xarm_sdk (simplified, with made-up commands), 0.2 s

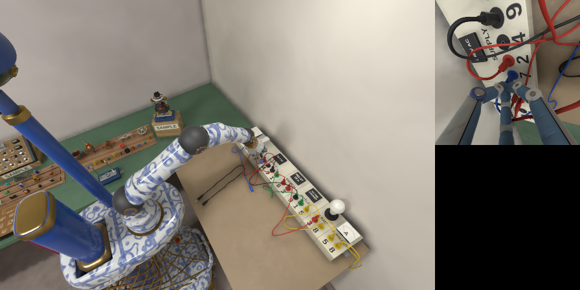R 699 72 104, 43 13 -89, -66 72 -22, 0, tips 0 -8 148, 4 3 147, -8 1 148. Base. Camera 235 -506 1052, 24 60 -76, 88 -47 -10
arm.set_servo_cartesian([699.4, 72.1, 103.7, -166.3, 23.2, -131.7])
arm.set_gripper_position(0)
arm.move_thumb(0.0, -8.0, 147.8)
arm.move_index(4.4, 2.8, 147.4)
arm.move_middle(-7.8, 0.5, 147.6)
base.move(0.0, 0.0, 0.0)

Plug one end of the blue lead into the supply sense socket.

arm.set_servo_cartesian([699.1, 72.0, 88.5, -166.7, 22.1, -131.9])
arm.move_thumb(0.0, 0.4, 143.8)
arm.move_index(-4.1, -2.9, 141.8)
arm.move_middle(4.8, -2.9, 141.4)
